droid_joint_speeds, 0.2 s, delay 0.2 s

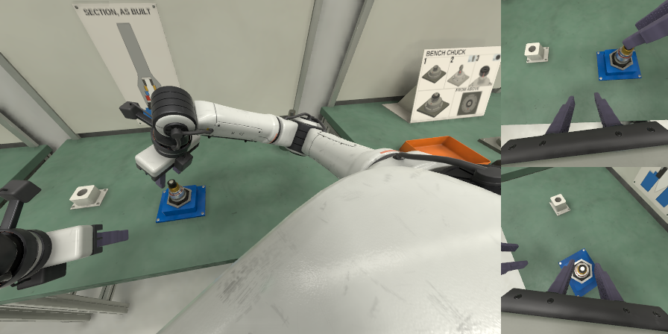R joints 64 30 -58 115 -128 97 49, 509 -77 941, 45 16 -88, 33 -94 0, 49. L joints 57 40 -58 126 -127 93 46, 455 104 901, 41 -21 -89, -44 -90 0, 49. Torso joints 332. Base. Camera 130 -52 1300, 52 -45 -73, -65 -76 0

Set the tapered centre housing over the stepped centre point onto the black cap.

[0.00, 0.54, 0.32, -0.01, 0.51, 0.10, -0.31, 0.62, 0.00, 0.00, 0.00, 0.00, 0.00, 0.00, 0.00, 0.62, 0.000, 0.000, 0.000, 0.00]
